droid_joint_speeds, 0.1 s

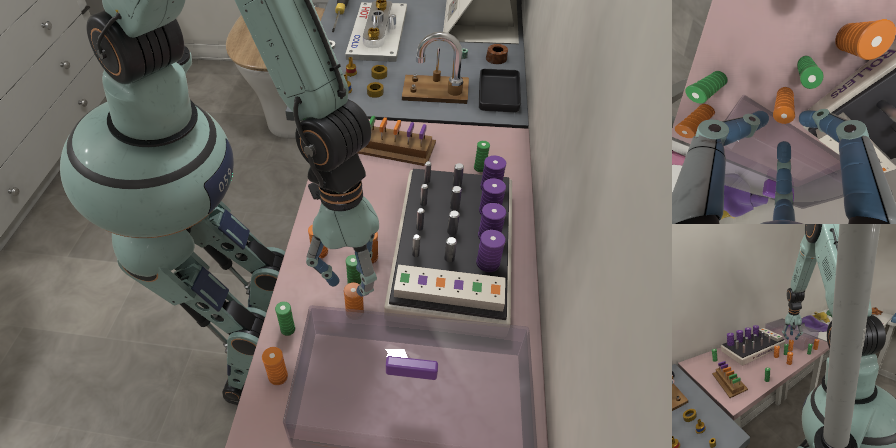R joints 32 27 115 -2 24 -40, 379 -277 95, 8 -15 -99, 98 18 5, 40, tips 0 -29 147, 25 14 146, -24 14 147. Torso joints 278. Base. Camera 499 -810 814, -17 65 -74, 98 18 -7

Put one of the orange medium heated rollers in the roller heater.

[-0.02, 0.27, -0.01, -0.04, -0.26, 0.05, 0.76, 0.000, 0.050, 0.000, -0.043, -0.021, -0.001, 0.043, -0.031, -0.001, 0.000, 0.000, 0.000, 0.00]
